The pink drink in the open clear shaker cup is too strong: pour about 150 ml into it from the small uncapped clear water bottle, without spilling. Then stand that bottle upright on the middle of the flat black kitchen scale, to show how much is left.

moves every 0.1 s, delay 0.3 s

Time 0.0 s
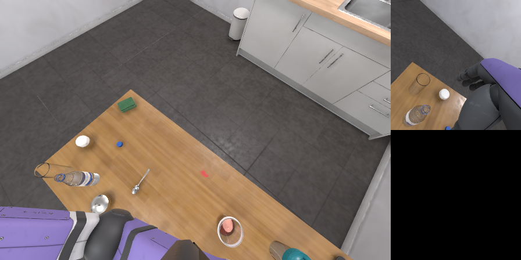C568 R375586243500600500426500568093t515490622i521603619m504605623r487605619l472601598e454591226 E453569

hold
R500501501500500501500
R501504502499501502500
R502509505498502504500
R503514509497503506500
R504521513496503509500
R505526515494504511500
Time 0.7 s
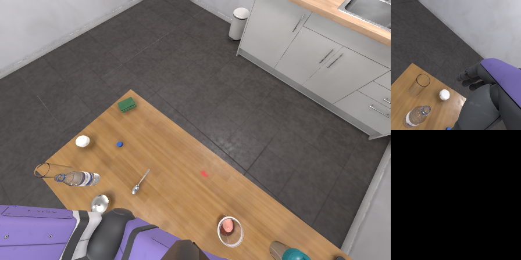C568 R375588244497600498427499569093t515490622i521603619m504605623r487605619l472601598e455593226 E453569

R507532518492505513500
R507535521491506516500
R509538522490506517500
R510537522489505517500
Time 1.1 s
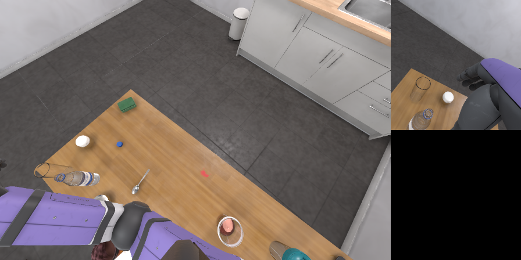C568 R377597250483598491432494573093t515490622i521603619m504605623r487605619l472601598e463605230 E453569

R511536521489504516500
R512536521488504516500
R512536520488504516500
R512536520487504516500
